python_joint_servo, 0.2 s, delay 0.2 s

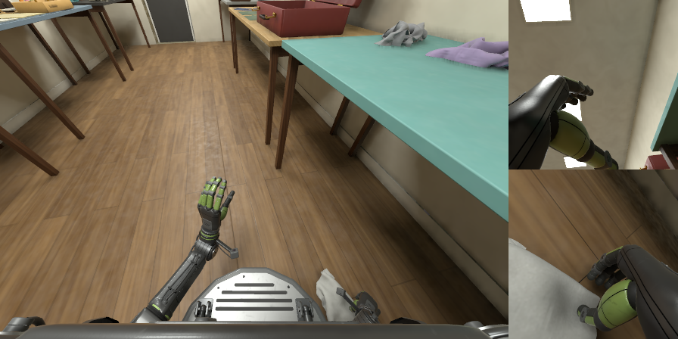R joints -21 10 13 55 -50 -17 95, 161 -442 30, -1 0 -100, 57 -82 0, 39, tips 15 20 124, 21 74 125, 4 74 125, -13 74 121, -28 77 109. L joints -5 13 -26 87 10 70 -1, 414 86 530, 85 -39 34, 31 -14 -94, 96, tips 15 10 124, 21 -104 125, 4 -104 125, -13 -105 122, -27 -99 105. Torso joints 5. Base. Head 0 48. Camera 97 -1 973, 67 0 -74, 0 -100 0
right.servo_j([-0.366, 0.178, 0.235, 0.957, -0.874, -0.299, 1.650])
right.gripper.move(0.039)
right.move_thumb(0.015, 0.020, 0.124)
right.move_index(0.021, 0.074, 0.125)
right.move_middle(0.004, 0.074, 0.125)
right.move_ring(-0.013, 0.074, 0.121)
right.move_little(-0.028, 0.077, 0.109)
left.servo_j([-0.080, 0.223, -0.462, 1.512, 0.173, 1.218, -0.017])
left.gripper.move(0.096)
left.move_thumb(0.015, 0.010, 0.124)
left.move_index(0.021, -0.104, 0.125)
left.move_middle(0.004, -0.104, 0.125)
left.move_ring(-0.013, -0.105, 0.122)
left.move_little(-0.027, -0.099, 0.105)
torso.move(0.005)
base.move(0.000, 0.000, 0.000)
head.move(0.001, 0.837)

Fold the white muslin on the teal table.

right.servo_j([-0.342, 0.165, 0.263, 0.913, -0.938, -0.273, 1.681])
right.move_thumb(0.015, 0.019, 0.124)
right.move_index(0.021, 0.074, 0.126)
left.move_thumb(0.015, 0.011, 0.123)
left.move_ring(-0.013, -0.104, 0.122)
left.move_little(-0.028, -0.103, 0.103)
